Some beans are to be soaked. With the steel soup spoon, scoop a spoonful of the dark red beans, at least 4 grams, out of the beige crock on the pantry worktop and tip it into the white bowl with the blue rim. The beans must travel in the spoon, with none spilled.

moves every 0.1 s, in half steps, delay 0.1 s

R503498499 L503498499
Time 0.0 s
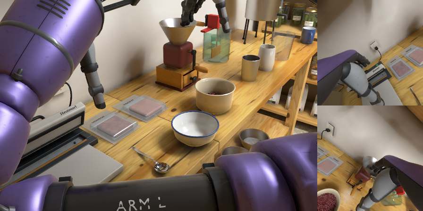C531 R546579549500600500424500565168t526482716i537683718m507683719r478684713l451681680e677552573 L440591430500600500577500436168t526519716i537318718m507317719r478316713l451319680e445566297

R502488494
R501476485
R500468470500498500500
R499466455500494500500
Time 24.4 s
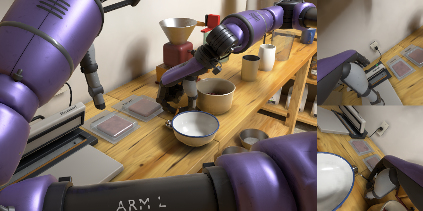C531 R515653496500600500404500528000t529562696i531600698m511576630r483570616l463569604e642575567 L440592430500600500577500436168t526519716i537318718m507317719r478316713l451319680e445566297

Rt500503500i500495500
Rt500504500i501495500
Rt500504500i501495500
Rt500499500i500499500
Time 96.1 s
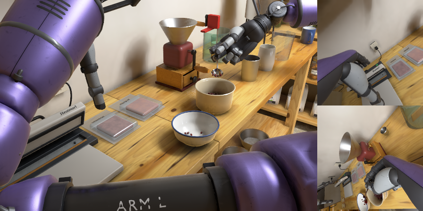C531 R559605537439507421448572546000t526572717i541588718m511588718r482575598l461573589e745566558 L440592430500600500577500436168t526519716i537318718m507317719r478316713l451319680e445566297

R503492503490500503500
hold
hold
hold
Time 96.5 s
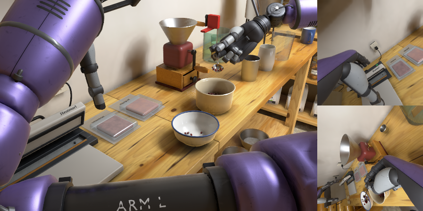C531 R559603538439501421447574542000t526572717i541588718m511588718r482575598l461573589e745567558 L440592430500600500577500436168t526519716i537318718m507317719r478316713l451319680e445566297

hold
hold
hold
hold
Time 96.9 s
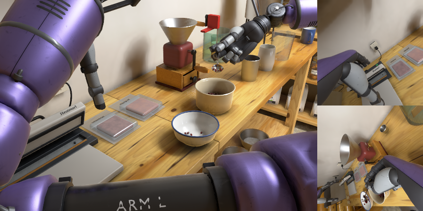C531 R559604538439501421447574542000t526572717i541588718m511588718r482575598l461573589e745567558 L440592430500600500577500436168t526519716i537318718m507317719r478316713l451319680e445566297

hold
hold
R503494499504500499500
R503490499511500498500e473490516
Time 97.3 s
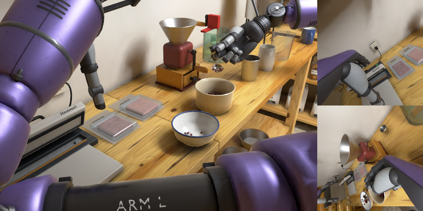C531 R559604538439502421447574542000t526572717i541588718m511588718r482575598l461573589e745567558 L440592430500600500577500436168t526519716i537318718m507317719r478316713l451319680e445566297

R504484501521498495500e476484515
R506478502528498493500
R506478502532498492500
R503482499534498493500
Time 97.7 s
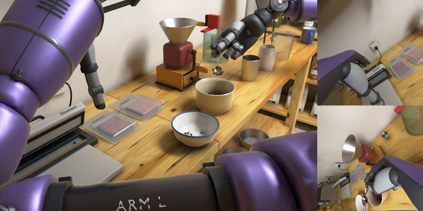C531 R560602539440518422450567554000t526572717i541587717m511588718r482575598l461573589e746564558 L440592430500600500577500436168t526519716i537318718m507317719r478316713l451319680e445566297

R500486494534498493500
R500490489534498493500
R500492487534498495500
R499496485534498495500
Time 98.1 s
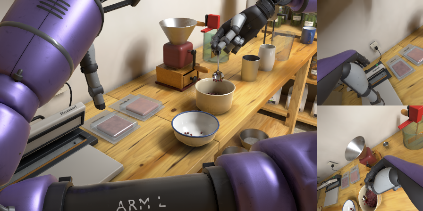C531 R560601539442541430452553570000t526572717i541587717m511588718r482575598l461573589e745562558 L440592430500600499577500436168t526519716i537318718m507317719r478316713l451319680e445566297

R498504482534498495500
R498510482532498494500
R497520484530498493500
R499528485525498494500
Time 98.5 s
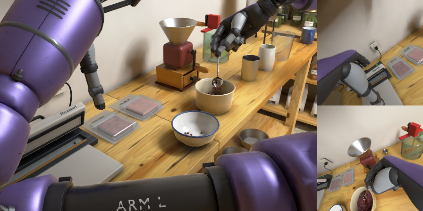C531 R560604537444560443454535582000t526572717i541587717m511588718r482575598l461573589e742560560 L440592430500600499577500436168t526519716i537318718m507317719r478316713l451319680e445566297

R498528487516498497500e464492517
R500522489506500500500e470492513
R503514492
R505510493
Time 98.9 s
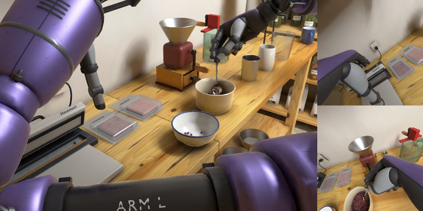C531 R559610536445567450454527585000t526572717i541587717m511588718r482575598l461573589e738558561 L440592430500600500577500436168t526519716i537318718m507317719r478316713l451319680e445566297

R503510497496500499500
R501512496
R501512496496500501500
R502510494
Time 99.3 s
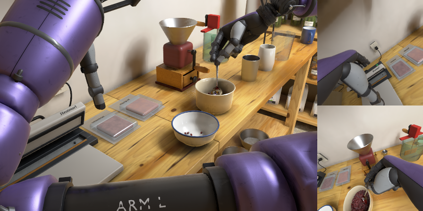C531 R559613535446566448454529584000t526572717i541587717m511588718r482575598l461573589e738559561 L440592430500600500577500436168t526519716i537318718m507317719r478316713l451319680e445566297

R502510494496500501500
R502510494496500501500
R501510496495500502500
R502510494495500502500
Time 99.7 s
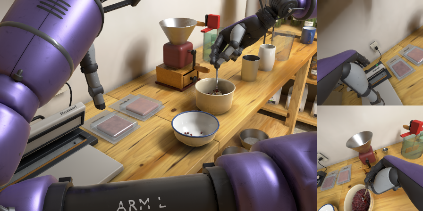C531 R559615534445564446454531583000t526572716i541587717m511588718r482575598l461573589e739560561 L440592430500600500577500436168t526519716i537318718m507317719r478316713l451319680e445566297

R503510492496500501500t495517494
R501508492496500501500
R501508492496500501500
R501508492496500501500
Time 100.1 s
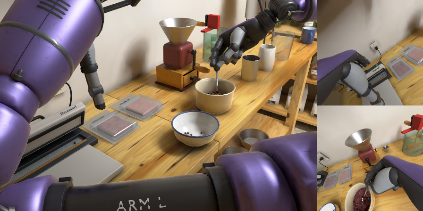C531 R559617533445561444454534582000t526572717i541587717m511588718r482575598l461573589e739561561 L440592430500600500577500436168t526519716i537318718m507317719r478316713l451319680e445566297

R501506492496500501500
R501504490496500501500
R500502487
R500502487497502501500
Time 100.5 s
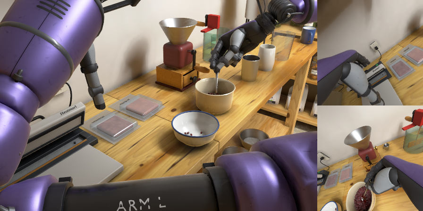C531 R559619531445559441453537580000t526572717i541587717m511588718r482575598l461573589e739562561 L440592430500600500577500436168t526519716i537318718m507317719r478316713l451319680e445566297

R498500487
R498502487497500501500
R500502487493498502500
R501502490491500501500
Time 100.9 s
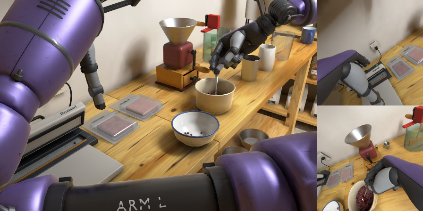C531 R558620528444557440453538580000t526572717i541587717m511588718r482575598l461573589e739562561 L440592430500600500577500436168t526519716i537318718m507317719r478316713l451319680e445566297

R502502494489500502500
R501500496486500504500
R503500503484500503500
R505498510484500503500
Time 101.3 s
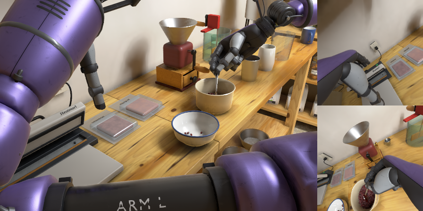C531 R558620527443550435453545576000t526571717i541587717m511588718r482575598l461573589e740563561 L440592430500600500577500436168t526519716i537318718m507317719r478316713l451319680e445566297

R506494513484500503500
R505490515482500504500
R505486515482500504500
R505482517482502504500
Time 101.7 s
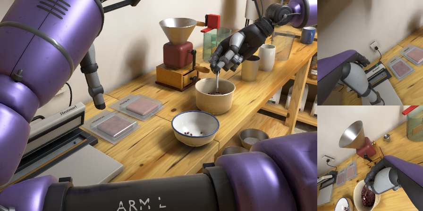C531 R558618530443539428451554569000t526571717i541587717m511588718r482575598l461573589e742564560 L440592430500600500577500436168t526519716i537318718m507317719r478316713l451319680e445566297

R505478517480502503500
R505476517482500504500
R505476515482500504500
R504476512482500504500
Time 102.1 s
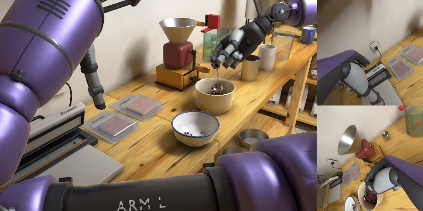C531 R559613533441527424450562560000t526571717i541587717m511588718r482575598l461573589e744565559 L440592430500600500577500436168t526519716i537318718m507317719r478316713l451319680e445566297

R504478512480500503500
R505480510480500503500
R505484510481500506500
R504484508481500506500
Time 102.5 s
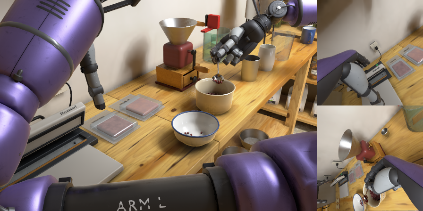C531 R559608535441515421449569552000t526571717i541587717m511588718r482575598l461573589e745566558 L440592430500600500577500436168t526519716i537318718m507317719r478316713l451319680e445566297

R504484508480500503500
R504488506482500502500
R503490503486502504500
R502494501
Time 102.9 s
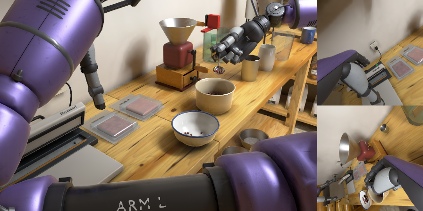C531 R560604537441501419447574540000t526571717i541587717m511588718r482575598l461573589e745567558 L440592430500600500577500436168t526519716i537318718m507317719r478316713l451319680e445566297

R503494499497500501500
R503496499
hold
hold
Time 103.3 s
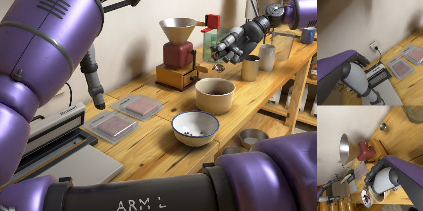C531 R560603538441499420446575539000t526571717i541587717m511588718r482575598l461573589e745567558 L440592430500600500577500436168t526519716i537318718m507317719r478316713l451319680e445566297

hold
hold
hold
hold
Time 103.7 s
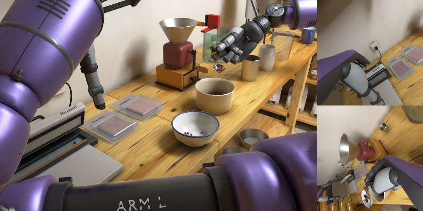C531 R560603538441499420446575539000t526571717i541587717m511588718r482575598l461573589e745567558 L440592430500600500577500436168t526519716i537318718m507317719r478316713l451319680e445566297

Rt496518493
hold
hold
R503496499502500501500
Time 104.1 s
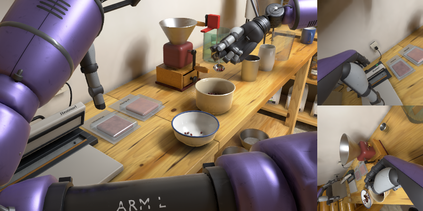C531 R560603538441499420446575539000t526571717i541587717m511588718r482575598l461573589e745567558 L440592430500600500577500436168t526519716i537318718m507317719r478316713l451319680e445566297

R503494499507502498500
R504490499517504495500
R506486500527504495500
R507484498532504494500
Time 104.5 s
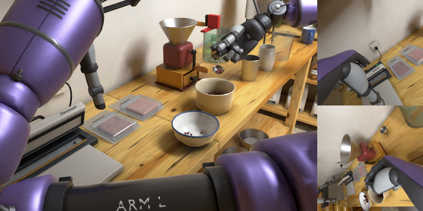C531 R560603538439507421448572546000t526571717i541587717m511588718r482575598l461573589e746566558 L440592430500600500577500436168t526519716i537318718m507317719r478316713l451319680e445566297

R506484496532506492500
R505486493533508490500e480482514
R503488491533508490500e475482517
R503490486533508490500e471484515
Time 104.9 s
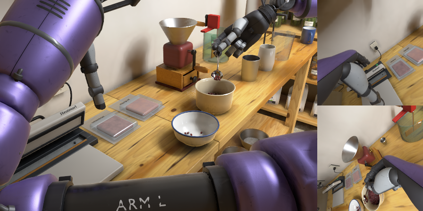C531 R561602539436530429456560566000t526571717i541587717m511588718r482575598l461573589e748564556 L440592430500600499577500436168t526519716i537318718m507317719r478316713l451319680e445566297

R505496485531510490500e466486518
R503500484529510491500e461486520
R502510484527508488500e452484528
R500522483525506490500e448482528
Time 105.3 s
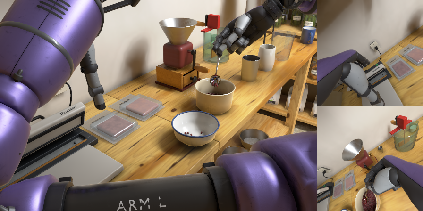C531 R561602538433548443465547581000t526571717i541587717m511588718r482575598l461573589e747561557 L440592430500600499577500436168t526519716i537318718m507317719r478316713l451319680e445566297

R497530484520504492500e450484527
R499530485511502493500e455492525
R500524489503500497500
R501516492
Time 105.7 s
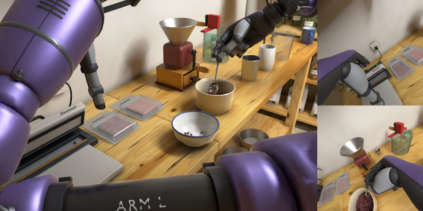C531 R561610536434561455472535589000t526571717i541587717m511588718r482575598l461573589e741559560 L440592430500600500577500436168t526519716i537318718m507317719r478316713l451319680e445566297

R500510494
R502510494497500501500
R501510496
R501510496496500501500
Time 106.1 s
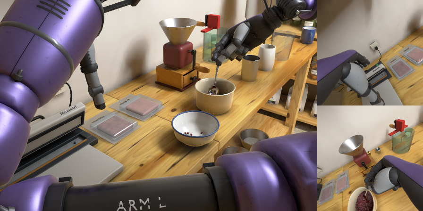C531 R561613535434560454471536589000t526571717i541587717m511588718r482575598l461573589e741560560 L440592430500600500577500436168t526519716i537318718m507317719r478316713l451319680e445566297

R502510494496500501500
R502510494497500501500
R501510496497500503500
R501510496495500502500
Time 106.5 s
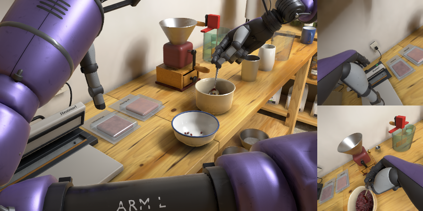C531 R560615534434558453471538588000t526571717i541587717m511588718r482575598l461573589e741561560 L440592430500600500577500436168t526519716i537318718m507317719r478316713l451319680e445566297

R501510496495500502500
R500508494
R501508492496500501500
R501508492495502502500
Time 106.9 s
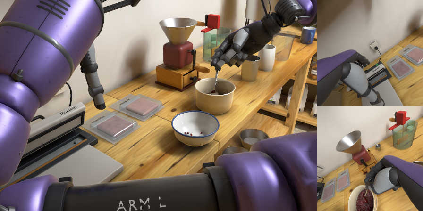C531 R560617533433556451470540587000t526571717i541587717m511588718r482575598l461573589e742562560 L440592430500600500577500436168t526519716i537318718m507317719r478316713l451319680e445566297

R498508493495502502500
R499506491
R497504490497500501500
R498502489
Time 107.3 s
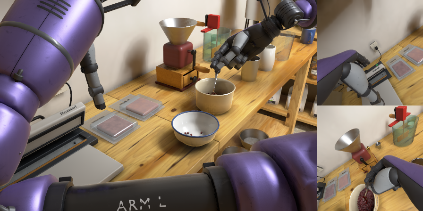C531 R559619531432553449470543585000t526571717i541587717m511588718r482575598l461573589e741563560 L440592430500600500577500436168t526519716i537318718m507317719r478316713l451319680e445566297

R498502489
R498500487
R496498486
R496496486
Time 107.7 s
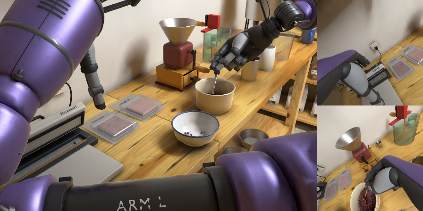C531 R558620529432553449470543585000t526571717i541587717m511588718r482575598l461573589e740563561 L440592430500600500577500436168t526519716i537318718m507317719r478316713l451319680e445566297

R496496486497500501500
R498498489495500502500
R500500494492500504500
R503502499489500507500
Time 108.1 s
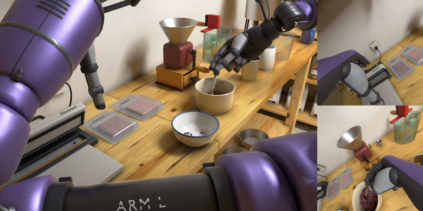C531 R557619527431551448470544584000t526571717i541587717m511588718r482575598l461573589e739563561 L440592430500600500577500436168t526519716i537318718m507317719r478316713l451319680e445566297

R504504501487500508500
R505504504485500505500
R507500509485500505500
R507498509487500506500
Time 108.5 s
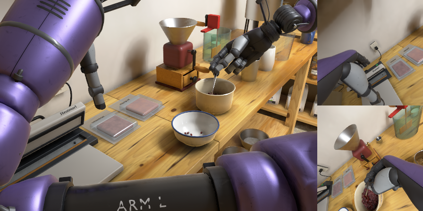C531 R557620527430542443467552579000t526571717i541587717m511588718r482575598l461573589e742564560 L440592430500600500577500436168t526519716i537318718m507317719r478316713l451319680e445566297

R509498510487500506500
R509498512485500505500
R507496515485498507500
R505490517485496507500
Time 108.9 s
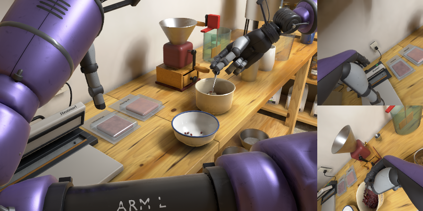C531 R559619529428532438464559572000t526571717i541587717m511588718r482575598l461573589e746565557 L440592430500600500577500436168t526519716i537318718m507317719r478316713l451319680e445566297

R505486517485492505500
R503482516485490505500
R503476516485490505500
R501474515485490505500
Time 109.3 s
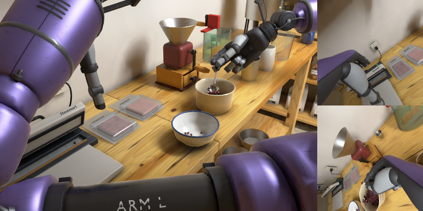C531 R559615532432521430457565562000t526571717i541587717m511588718r482575598l461573589e748566556 L440592430500600500577500436168t526519716i537318718m507317719r478316713l451319680e445566297

R502474513485490505500
R499476510485488505500
R499478510485488505500
R497480509483490505500
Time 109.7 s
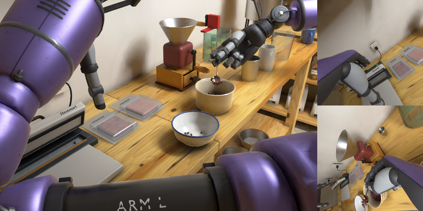C531 R559610535437512424450570552000t526571717i541587717m511588718r482575598l461573589e747566557 L440592430500600500577500436168t526519716i537318718m507317719r478316713l451319680e445566297

R499482510482492504500
R499482508482494504500t497519493m499488494
R500484506483496505500e466500520
R501486504485498505500
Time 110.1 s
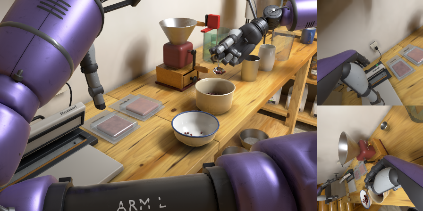C531 R559605537442498418445575537000t526571717i541587717m511588718r482575598l461573589e743567559 L440592430500600500577500436168t526519716i537318718m507317719r478316713l451319680e445566297

R501490503490498503500
R502498501496498501500
hold
hold
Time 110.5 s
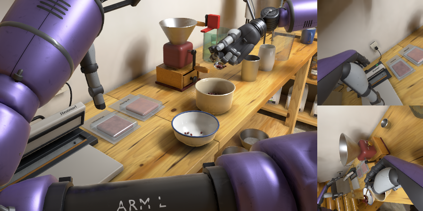C531 R558603538444492418443576531000t526571717i541587717m511588718r482575598l461573589e741567560 L440592430500600500577500436168t526519716i537318718m507317719r478316713l451319680e445566297

R503496499500502500500
hold
hold
hold
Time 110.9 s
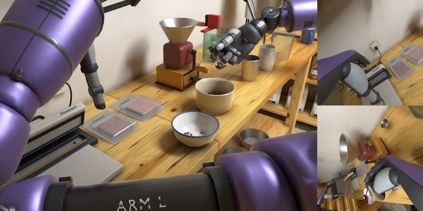C531 R558603538443492418443576532000t526571717i541587717m511588718r482575598l461573589e741567560 L440592430500600500577500436168t526519716i537318718m507317719r478316713l451319680e445566297

hold
R499498491
R495496485
R488492475500498500500
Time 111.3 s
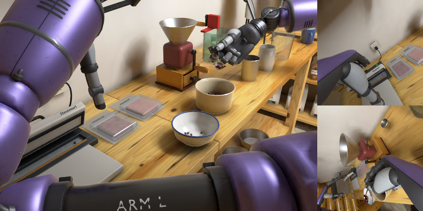C531 R558603538443492418443576532000t526571717i541587717m511588718r482575598l461573589e741567560 L440592430500600500577500436168t526519716i537318718m507317719r478316713l451319680e445566297

R481490464
R475488455
R474488448
R472486446500498500500
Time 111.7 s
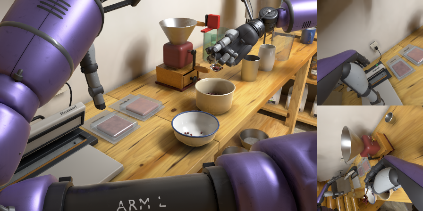C531 R553602529444492417443576531000t526571717i541587717m511588718r482575598l461573589e738567562 L440592430500600500577500436168t526519716i537318718m507317719r478316713l451319680e445566297

R470486445
R470488447498498499500e445490525
R472488446
R472488446
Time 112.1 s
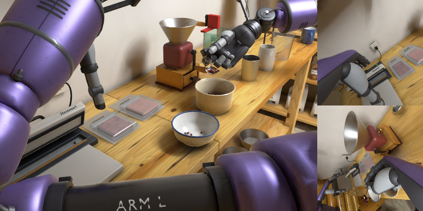C531 R546599517446491416442576529000t526571717i541587717m511588718r482575598l461573589e731566565 L440592430500600500577500436168t526519716i537318718m507317719r478316713l451319680e445566297

R472492448503500499500
R470494447503498497500
R470494447504498495500
R470496445504500495500e429468522
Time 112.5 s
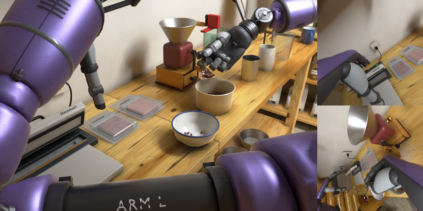C531 R540598506447493416442576530000t526571717i541587717m511588718r482575598l461573589e723563568 L440592430500600500577500436168t526519716i537318718m507317719r478316713l451319680e445566297

R472498446504500495500
R474498453504500495500
R480498461504500495500
R487498472
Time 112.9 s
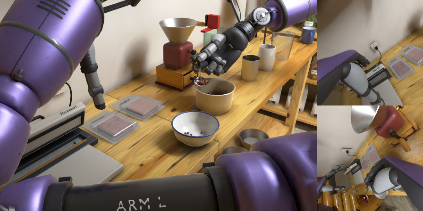C531 R533598495447496415444577531000t526571717i541587717m511588718r482575598l461573589e712556570 L439592430500600500577500436168t526519716i537318718m507317719r478316713l451319680e445566297

R493498483501502496500
R499500491
hold
hold
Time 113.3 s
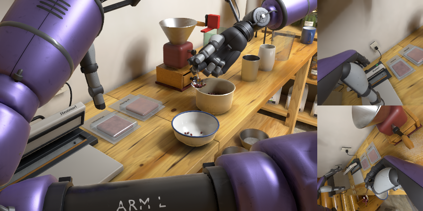C531 R532598492447498416446578532000t526571717i541587717m511588718r482575598l461573589e708551571 L440592430500600500577500436168t526519716i537318718m507317719r478316713l451319680e445566297

hold
R501502496503500497500
R502506494506500496500
R503512492509502493500
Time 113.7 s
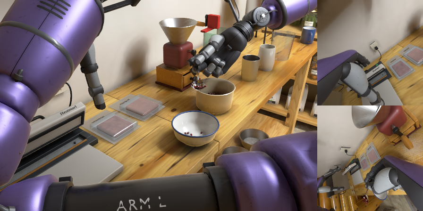C531 R532599492447500415447578533000t526571717i541587717m511588718r482575598l461573589e707550571 L440592430500600500577500436168t526519716i537318718m507317719r478316713l451319680e445566297

R503520491513504488500
R501522490516504484500
R502524488520504484500
R502524484522502485500e441444494
